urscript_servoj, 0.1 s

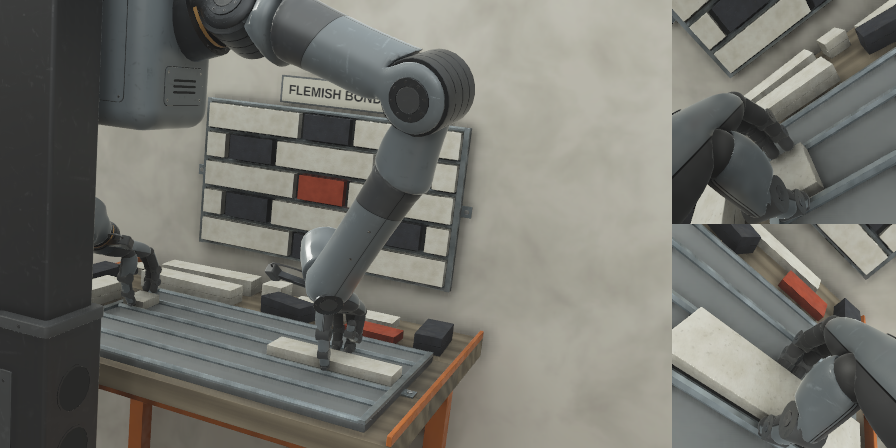R joints -22 78 -55 113 -43 -35 116, 273 -322 24, 0 -2 -100, 100 -4 0, 49, tips 17 14 124, 27 80 125, 6 80 125, -14 43 56. L joints -27 31 -45 106 -51 -36 81, 349 122 30, 21 -7 -98, -98 2 -21, 45, tips 17 -16 124, 26 -75 125, 6 -78 125, -13 -41 63. Torso joints 825. Base. Camera -889 -742 489, 92 35 -19, 37 -92 10
servoj([-0.3773, 1.3618, -0.9684, 1.9721, -0.7510, -0.6173, 2.0215]) # right
rq_move(125) # right
set_thumb([0.017, 0.014, 0.124]) # right
set_index([0.027, 0.080, 0.125]) # right
set_middle([0.006, 0.080, 0.125]) # right
set_ring([-0.014, 0.043, 0.056]) # right
servoj([-0.4636, 0.5479, -0.7854, 1.8546, -0.8846, -0.6287, 1.4066]) # left
rq_move(136) # left
set_thumb([0.017, -0.016, 0.124]) # left
set_index([0.026, -0.075, 0.125]) # left
set_middle([0.006, -0.078, 0.125]) # left
set_ring([-0.013, -0.041, 0.063]) # left
set_torso([0.825])
set_base([0.000, 0.000, 0.0000])

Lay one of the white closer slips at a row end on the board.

servoj([-0.3797, 1.3631, -0.9682, 1.9752, -0.7528, -0.6202, 2.0218]) # right
rq_move(124) # right
set_thumb([0.017, 0.013, 0.124]) # right
set_index([0.027, 0.081, 0.125]) # right
set_middle([0.006, 0.081, 0.125]) # right
set_ring([-0.013, 0.043, 0.056]) # right
servoj([-0.4640, 0.5458, -0.7845, 1.8501, -0.8891, -0.6253, 1.4104]) # left
rq_move(135) # left
set_thumb([0.017, -0.015, 0.124]) # left
set_middle([0.006, -0.079, 0.125]) # left
set_ring([-0.013, -0.040, 0.064]) # left
set_base([0.000, 0.000, -0.0002])
